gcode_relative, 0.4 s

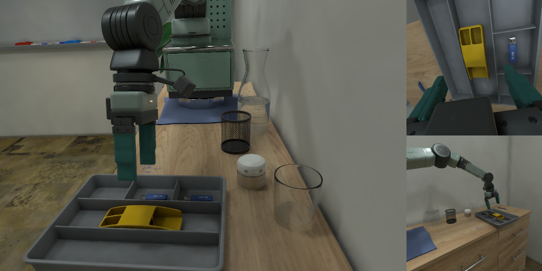R 711 -86 122, 29 -2 -96, -95 8 -29, 94. Camera 1125 42 361, -91 -3 -41, -2 100 -4

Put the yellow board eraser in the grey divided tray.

G91 G1 X-4.4 Y0.7 Z13.5
